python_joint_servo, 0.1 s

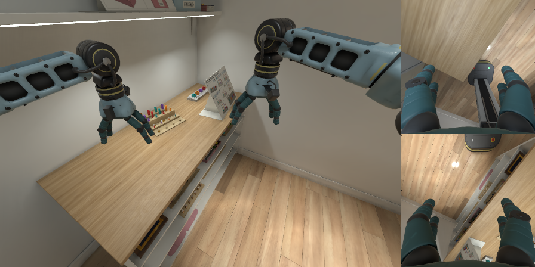R joints 121 27 -109 66 -63 98 127, 553 -177 360, 0 0 -100, 0 100 0, 112, tips 19 -66 131, 19 66 131, -19 66 131, -19 -66 131. L joints 116 43 -101 87 -71 98 -46, 509 216 324, 0 0 -100, 0 -100 0, 112, tips 19 66 131, 19 -66 131, -19 -66 131, -19 66 131. Torso joints 715. Base. Head -1 38. Camera 140 0 627, 78 -1 -62, -2 -100 0
right.servo_j([2.118, 0.469, -1.903, 1.158, -1.104, 1.704, 2.211])
right.gripper.move(0.112)
right.move_thumb(0.019, -0.066, 0.131)
right.move_index(0.019, 0.066, 0.131)
right.move_middle(-0.019, 0.066, 0.131)
right.move_ring(-0.019, -0.066, 0.131)
left.servo_j([2.027, 0.748, -1.763, 1.517, -1.247, 1.711, -0.811])
left.gripper.move(0.112)
left.move_thumb(0.019, 0.066, 0.131)
left.move_index(0.019, -0.066, 0.131)
left.move_middle(-0.019, -0.066, 0.131)
left.move_ring(-0.019, 0.066, 0.131)
torso.move(0.715)
base.move(0.000, 0.000, 0.000)
head.move(-0.016, 0.672)

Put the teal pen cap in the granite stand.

right.servo_j([2.117, 0.470, -1.904, 1.156, -1.104, 1.704, 2.208])
left.servo_j([2.027, 0.744, -1.763, 1.514, -1.247, 1.711, -0.810])
base.move(0.002, -0.012, 0.025)
